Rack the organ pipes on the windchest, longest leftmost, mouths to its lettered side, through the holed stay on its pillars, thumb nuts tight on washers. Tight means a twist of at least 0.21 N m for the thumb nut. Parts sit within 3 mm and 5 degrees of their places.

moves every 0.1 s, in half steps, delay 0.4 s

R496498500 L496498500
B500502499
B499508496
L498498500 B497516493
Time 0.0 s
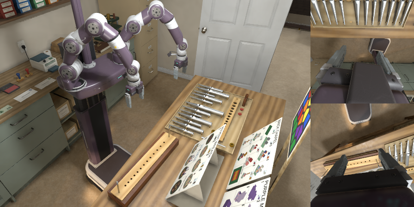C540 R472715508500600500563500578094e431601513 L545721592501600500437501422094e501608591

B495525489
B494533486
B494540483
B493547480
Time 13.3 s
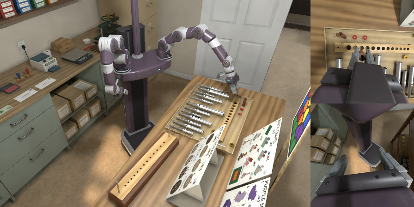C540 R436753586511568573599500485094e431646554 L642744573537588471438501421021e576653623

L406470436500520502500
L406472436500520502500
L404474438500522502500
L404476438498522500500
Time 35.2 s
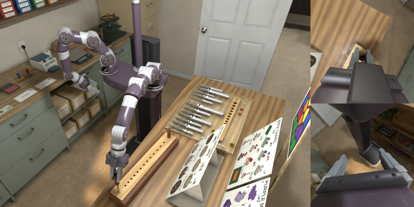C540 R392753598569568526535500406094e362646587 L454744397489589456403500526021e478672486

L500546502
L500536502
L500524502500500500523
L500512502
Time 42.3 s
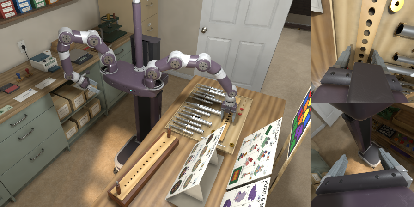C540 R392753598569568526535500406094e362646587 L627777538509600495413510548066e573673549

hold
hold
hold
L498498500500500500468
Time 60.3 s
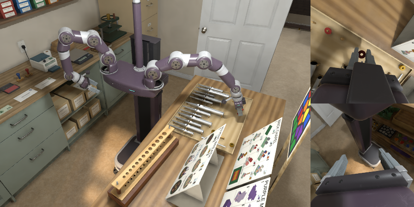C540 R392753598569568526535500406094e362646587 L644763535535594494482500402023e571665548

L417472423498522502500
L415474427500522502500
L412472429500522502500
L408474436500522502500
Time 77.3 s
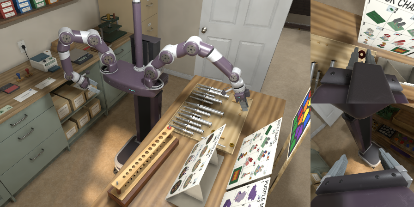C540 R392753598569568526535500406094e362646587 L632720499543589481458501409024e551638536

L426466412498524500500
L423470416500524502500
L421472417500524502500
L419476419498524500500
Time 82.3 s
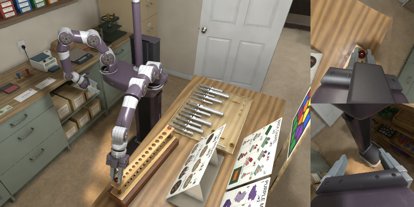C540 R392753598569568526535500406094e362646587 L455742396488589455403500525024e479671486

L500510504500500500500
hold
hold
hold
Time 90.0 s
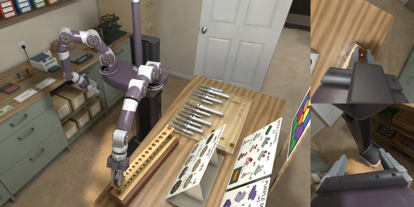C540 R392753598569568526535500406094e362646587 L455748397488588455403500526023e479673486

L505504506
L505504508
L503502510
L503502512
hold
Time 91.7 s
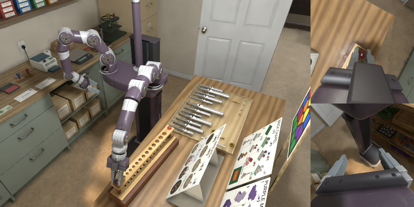C540 R392753598569568526535500406094e362646587 L455748397488588455403500525023e479673486

hold
hold
hold
hold
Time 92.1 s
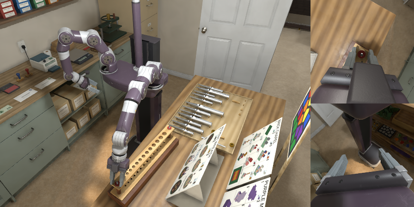C540 R392753598569568526535500406094e362646587 L455751397489589456403500525044e478675486

hold
L502482502
L504464504
L522450518502494500500
L543448538504488502500
L567454554506482503500
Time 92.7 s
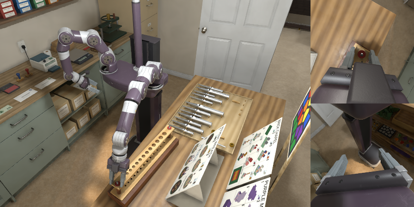C540 R392753598569568526535500406094e362646587 L455751397489589456403500525044e478675486

L580464565508478503500
L586474571510478503500
L588480571510478503500
L588484571510476503500
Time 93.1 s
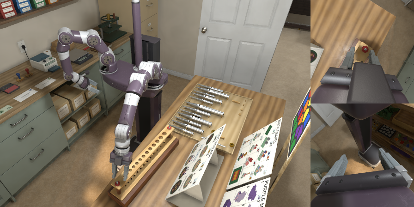C540 R392753598569568526535500406094e362646587 L461742402490589456402499520044e481665488

L587488573510476503497
L589492575510476503500
L589496575510476503500
L589500573510476503500
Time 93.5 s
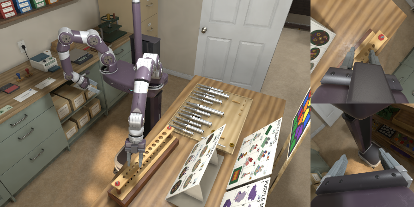C540 R392753598569568526535500406094e362646587 L478737416494591460400495504044e489649496

L589502573510476503500
L589504573510476503500
L587506573508476503500
L589510575508474503500
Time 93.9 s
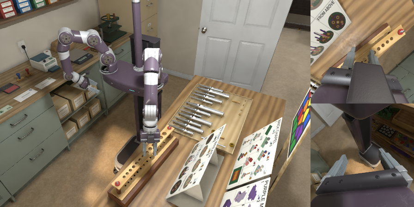C540 R392753598569568526535500406094e362646587 L498735432498594465401492485041e499637506

L589512575510474503500
L587514573510476503500
L586516571510478501500
L587518573508476501500
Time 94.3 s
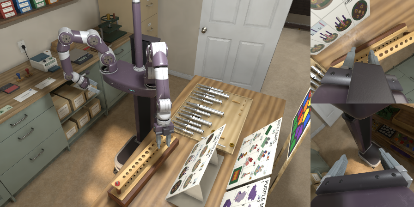C540 R392753598569568526535500406094e362646587 L516737447501596470406491468041e507633513

L585522573508476503500
L585524573508476503500
L584526571510476503500
L584528571510476503500
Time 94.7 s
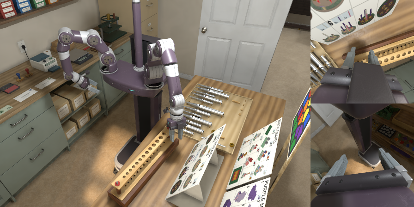C540 R392753598569568526535500406094e362646587 L532740460503597476412491454041e514632516

L584530571508476501500
L582532571508478501500
L582534569508478501500
L582538569510478503500
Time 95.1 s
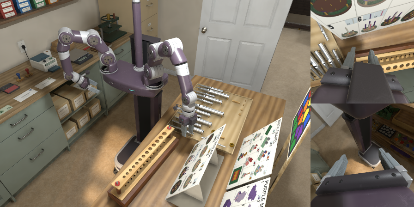C540 R392753598569568526535500406094e362646587 L552746476503599483422491437041e526634521

L580540567510476503500
L578542568508476501500
L578544568508478501500
L576548566508480501500
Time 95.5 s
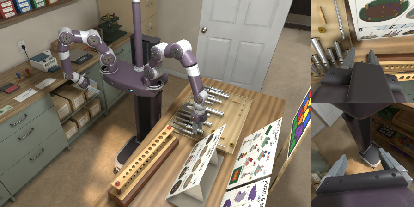C540 R392753598569568526535500406094e362646587 L567752488503599488432493427041e535638523

L576552564508480501500
L569552560508480501500
L563548553506482501500
L546536540504486500500
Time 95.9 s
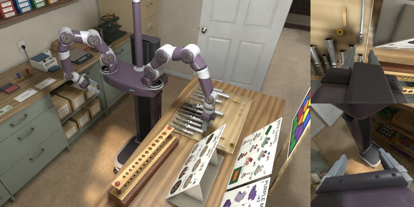C540 R392753598569568526535500406094e362646587 L585762503501600495446496416041e551648528

L530522527504490498500
L515510515
hold
hold
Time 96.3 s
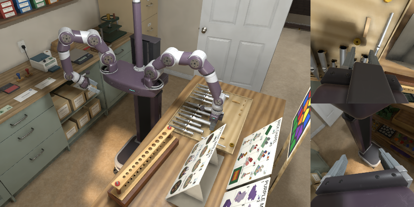C540 R392753598569568526535500406094e362646587 L596771513499600499456498410041e559657531

hold
hold
hold
L498498500
hold
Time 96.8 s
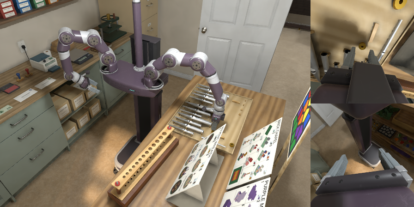C540 R392753598569568526535500406094e362646587 L599774516500600500459500409041e562660533

hold
L498498500
hold
L498500500
L498514500
L498528502
L498540502
L498542502
L498536500
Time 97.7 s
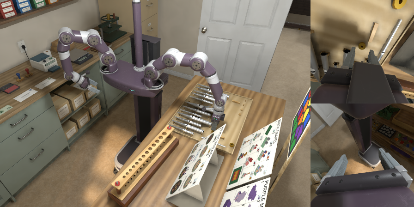C540 R392753598569568526535500406094e362646587 L599775515500600500459500409041e562661532

L500524500
L498512500
hold
L498498502
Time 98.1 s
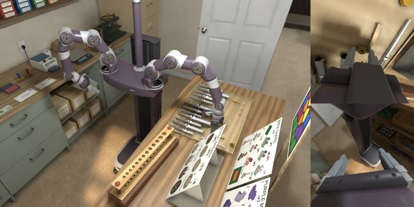C540 R392753598569568526535500406094e362646587 L599783516500600500459500409041e564668531

hold
hold
hold
L498498500500500500473
hold
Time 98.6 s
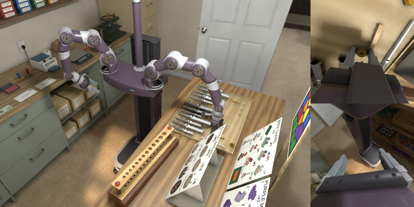C540 R392753598569568526535500406094e362646587 L599785516500600500459500409041e564669531

hold
hold
L500490502
L500472502
L492450499500502500500
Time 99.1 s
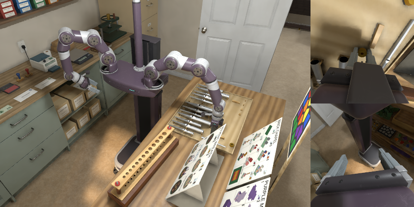C540 R392753598569568526535500406094e362646587 L599785516500600500459500409027e564669531

L482430496500506500500
L461420491500512500500
L436418483500518502500
L418424479500524502500
L410430478500526502500
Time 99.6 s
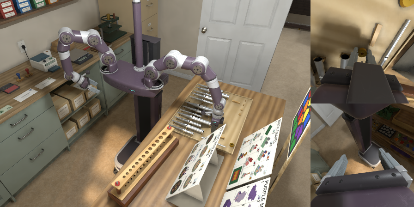C540 R392753598569568526535500406094e362646587 L598778515500600500458500409027e561661532

L406436476500528502500
L403440474500530502500
L401444474500530504500
L399450475500530504500
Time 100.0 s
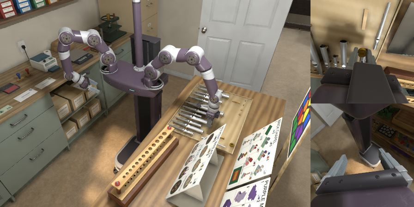C540 R392753598569568526535500406094e362646587 L585762512501600500446500416027e549645531

L397454473500532502500
L395460473500532502500
L393466473500532502500
L393472473500532504500
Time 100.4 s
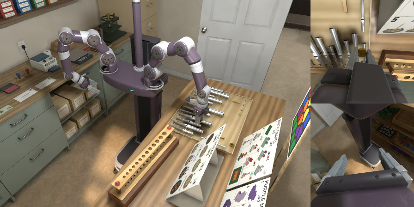C540 R392753598569568526535500406094e362646587 L565750506501600500430500429027e534633530

L395480473498532504500
L399490473498532502500
L414498477500526502500
L439502485500518504500
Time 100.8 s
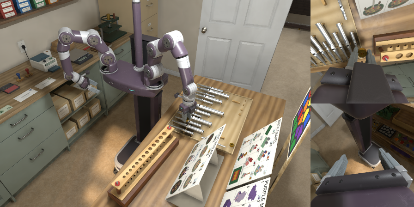C540 R392753598569568526535500406094e362646587 L543742500501600501415501447027e519626531

L465502491498512504500
L486500497498506502500
hold
hold
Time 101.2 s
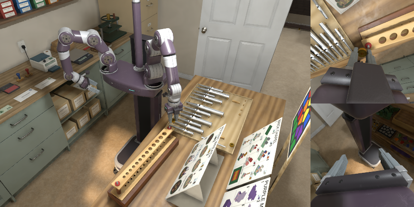C540 R392753598569568526535500406094e362646587 L524741495501600501407501464027e510625529

hold
L506514497
L510528495
L510532497500500498500
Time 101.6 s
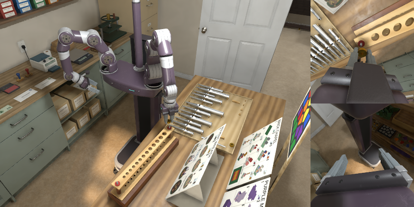C540 R392753598569568526535500406094e362646587 L521741494500600500405500468027e509625529

L506524497
L502518500
L500512502
L500508502
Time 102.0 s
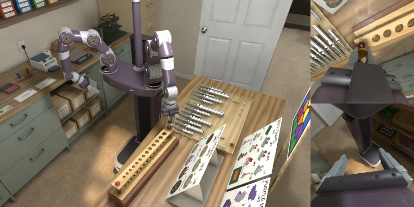C540 R392753598569568526535500406094e362646587 L522744494499600500405499468027e511627527

hold
hold
hold
hold
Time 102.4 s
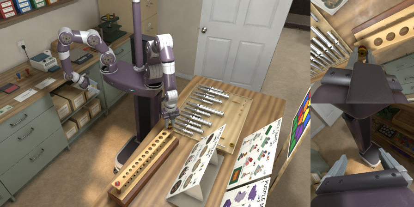C540 R392753598569568526535500406094e362646587 L523749494501600500405500468027e512629523

hold
L502498502
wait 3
L500502502
L500506502500500500514
hold
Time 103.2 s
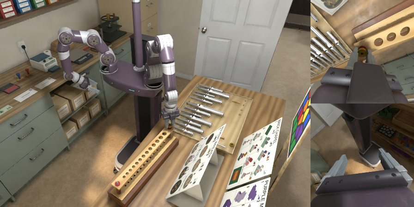C540 R392753598569568526535500406094e362646587 L523749494500600500405500468027e512630523

hold
hold
hold
hold
L502482502
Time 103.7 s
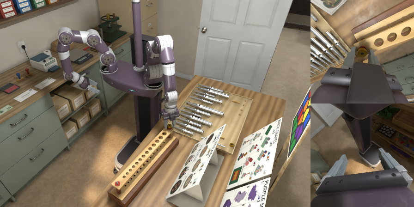C540 R392753598569568526535500406094e362646587 L523750494500600500405500468041e512630523

L506466501
L529460510498494498500
L556462519494490497500
L583474529492486495500
L599486534491482493500
L607496531491480491500
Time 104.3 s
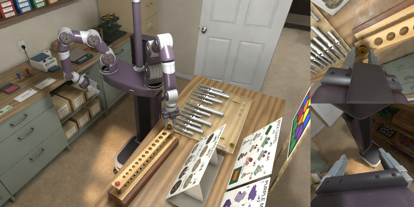C540 R392753598569568526535500406094e362646587 L524746494501600500405500468041e512627527

L609502529489480489500
L610506523489480489500
L612510518489480489500
L611516512491478489500
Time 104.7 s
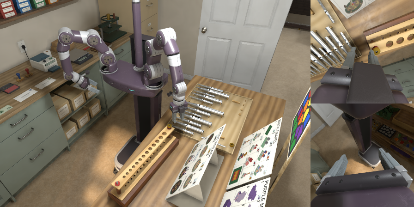C540 R392753598569568526535500406094e362646587 L541741500504600494410501457041e519625534

L613522506489478487500
L610528497489478487500
L608534491489478489500
L603540481489478489500
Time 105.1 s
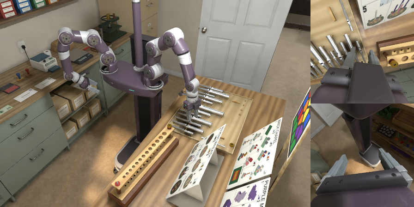C540 R392753598569568526535500406094e362646587 L561742503511599487416502447041e526627536

L600544475489480489500
L596548470489480489500
L593552466489480489500
L589554460489480489500
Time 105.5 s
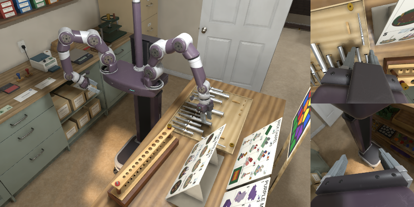C540 R392753598569568526535500406094e362646587 L586749503521596482426503432041e542638534

L585554457489482489500
L578552455489484489500
L569548460491484491500
L550536470493488493500
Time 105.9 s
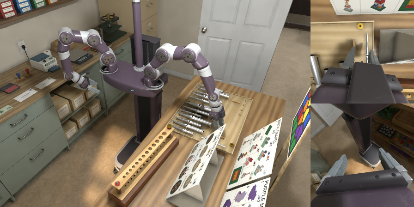C540 R392753598569568526535500406094e362646587 L606759496529593479437502423041e554653529

L532522481495492494500
L515510491
hold
L498498500498500498500
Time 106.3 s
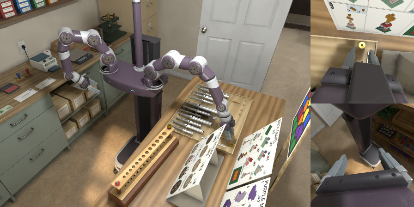C540 R392753598569568526535500406094e362646587 L622770487537590477446501416041e561667524

hold
hold
L500514500
L500530498
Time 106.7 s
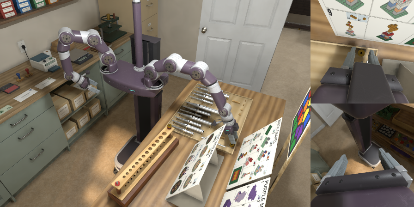C540 R392753598569568526535500406094e362646587 L625772485539589477448500414041e562670523

L500542500
L500542500
L498534502
L498524500
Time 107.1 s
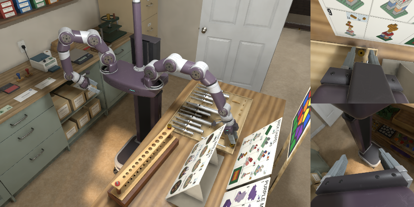C540 R392753598569568526535500406094e362646587 L625773485539589476448500414041e562671523

hold
L498502502
hold
L498498502
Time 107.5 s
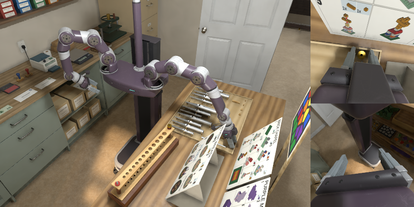C540 R392753598569568526535500406094e362646587 L625782485539589476448500414041e564678522

hold
hold
L498496500
L496496500
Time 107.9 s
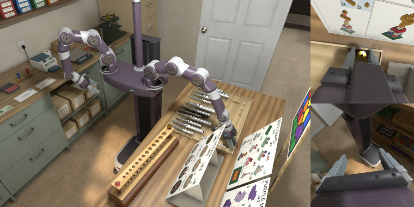C540 R392753598569568526535500406094e362646587 L625784485539589476448500414041e564680522

hold
L498498500
hold
hold
L498498502500500500473
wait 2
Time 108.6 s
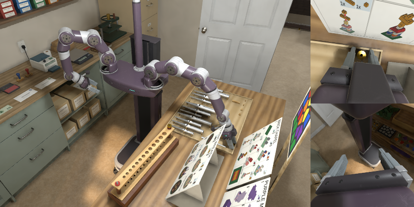C540 R392753598569568526535500406094e362646587 L625784485539589476448500414041e564679522

hold
hold
Re498500500 Le492508505
hold
hold
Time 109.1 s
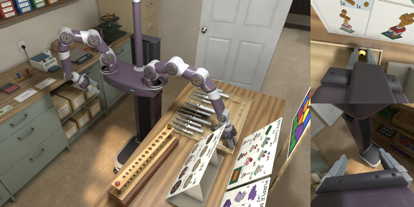C540 R392753598569568526535500406094e362646587 L625784485539589476448500414025e564679522

hold
hold
L500494500
L500478500
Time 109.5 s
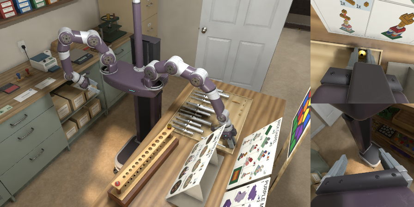C540 R392753598569568526535500406094e362646587 L625784485539589476448500414025e563680523

L496458504
L481442514
L464434527
L440440543
L420452555
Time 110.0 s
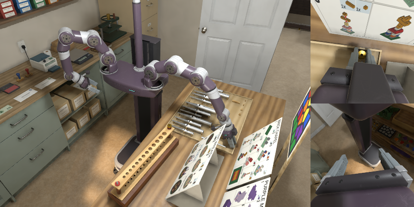C540 R392753598569568526535500406094e362646587 L625781485539589476448500414025e562679523

L408458554500502502500
L401458541500506502500
L397456519500512502500
L395456495500516502500
